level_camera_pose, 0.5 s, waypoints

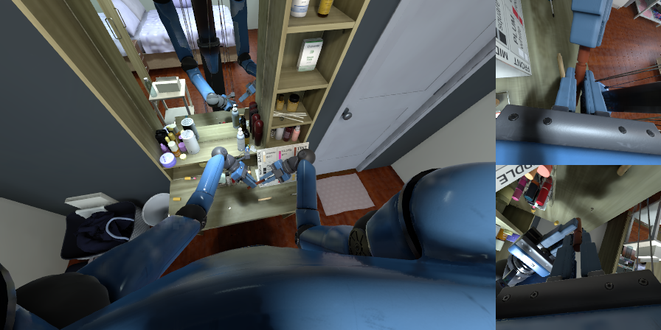R 77 720 367, -75 64 -15, 52 44 -73, 13. L 28 753 362, 71 60 -37, -16 -38 -91, 13. Base. Camera 893, 0 85 53, 100 0 0
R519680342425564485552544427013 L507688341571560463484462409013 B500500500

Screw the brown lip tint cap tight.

R519680342425565485566573486000 L508688341571560463484462409000
